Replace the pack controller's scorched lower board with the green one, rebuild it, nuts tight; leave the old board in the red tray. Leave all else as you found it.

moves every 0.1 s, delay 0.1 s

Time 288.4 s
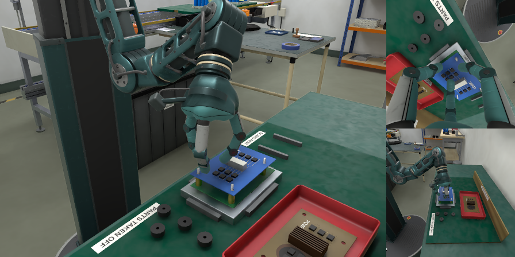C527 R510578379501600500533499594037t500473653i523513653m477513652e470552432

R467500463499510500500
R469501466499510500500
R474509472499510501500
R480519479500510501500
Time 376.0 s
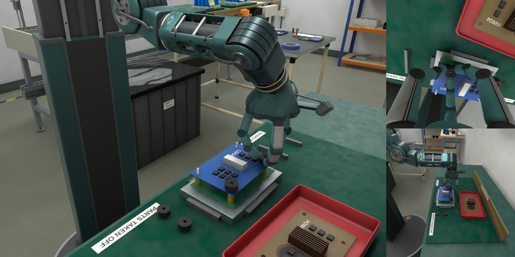C527 R541583393499600501414499450020t500482652i516509651m484509651e477518425

R498499500499554499500t500503498i496498498m504498498
R498499500498552499500t500499500i501500500m499500500
R499499500498536499500t500499500
Rt500499500i502501500m498501500
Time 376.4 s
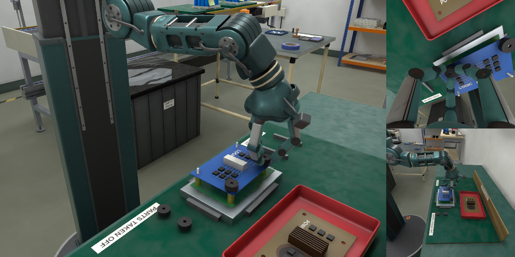C527 R541583393500600501403499524022t500480652i516510651m483510651e470522434

R499499500499489500500t500498500i502501500m498501500
R499500500499466500500t500495500i504502500m496502500
R500500499499453500500t500495500i504502501
R500500499499447500500t500496500i504502501m497502501
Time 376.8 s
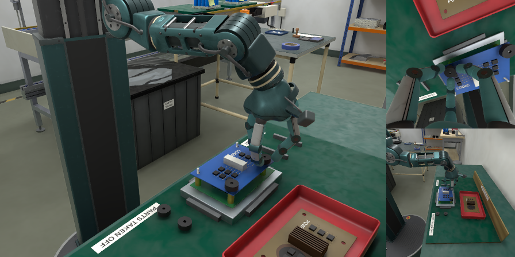C527 R540584393499600500400499497029t500476652i519511652m481511651e470522434

R501499499500446499500m498501501
R501499499500445499500m498501501
R501499499500445500500
R501500499500446501500
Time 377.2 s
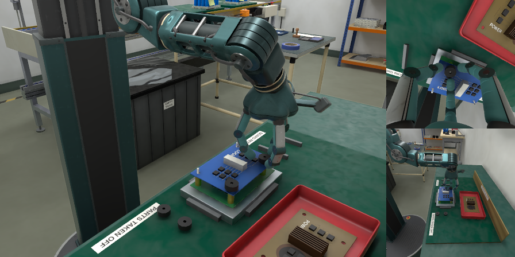C527 R540583393500600499434500425035t500474652i522513652m478513652e478517425

R500500500500446501500
R500500500500445500500
R501499500501445500500
R501499501500446501500
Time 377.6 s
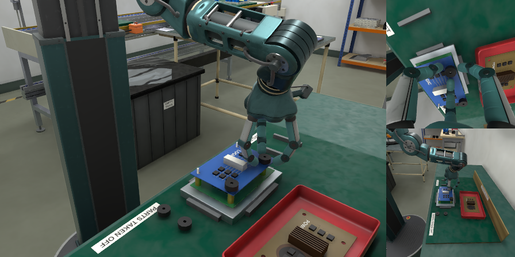C527 R540583393501600499511499401035t500473652i522513652m478513652e491508416

R500499501500446501500
R500500501500446500500
R500500500500445500500
R500500501500445500500
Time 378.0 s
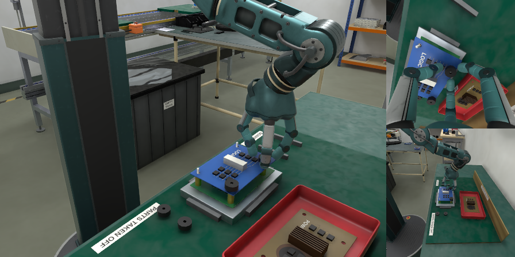C527 R541583393501600500574499433035t500473652i522513652m478513652e503497414

R501499501500446500500
R500500501499446500500
R499500500499446500500
R499500500499446501500
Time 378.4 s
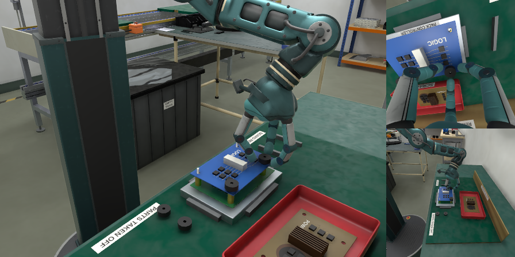C527 R541583393501600500598499519035t500473652i522513652m478513652e503502422

R499500500499445500500
R499500501500445500500
R499500501500446500500
R500501500499446500500
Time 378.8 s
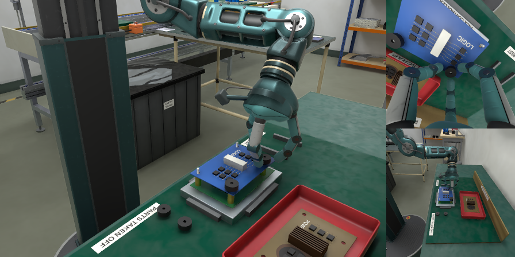C527 R541583393500600501552499586035t500473652i522513652m478513652e491513432

R499501500499446500500
R499500500500446500500
R499500500500447500500t500504500i496498500m504498500
R499500500500449499500
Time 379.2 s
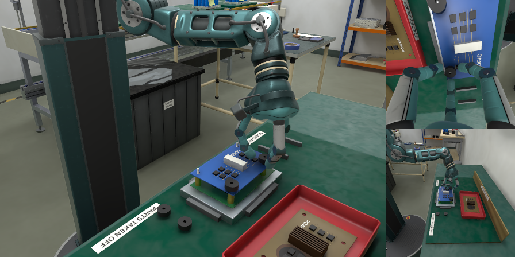C527 R541583393500600500482500598035t500473652i522513652m478513652e477520437

R500500499500456499500t500504500i496497500m504497500
R500500498499475499500t500504500i496498500m504497500
R500500499t500504500i497498500
Rt500502499i497498498m503498498
